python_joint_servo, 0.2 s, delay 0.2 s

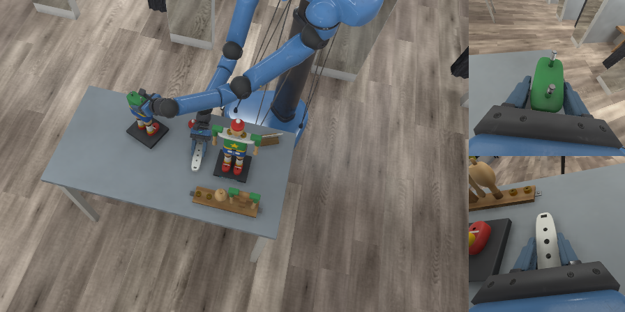R joints -33 27 54 27 -29 147, 631 195 23, 55 62 -56, 74 -67 0, 41. L joints -8 55 47 49 -74 117, 776 -44 263, 30 -77 -56, -93 -36 0, 62. Torso joints 593. Base. Camera 1001 926 1637, -28 -35 -89, -84 55 5
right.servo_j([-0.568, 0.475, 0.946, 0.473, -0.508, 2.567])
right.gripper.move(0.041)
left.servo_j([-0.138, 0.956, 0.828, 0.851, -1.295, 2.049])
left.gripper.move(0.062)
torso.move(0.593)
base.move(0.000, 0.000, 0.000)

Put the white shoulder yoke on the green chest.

right.servo_j([-0.570, 0.476, 0.939, 0.474, -0.503, 2.565])
right.gripper.move(0.031)
left.servo_j([-0.124, 0.939, 0.878, 0.851, -1.328, 2.067])
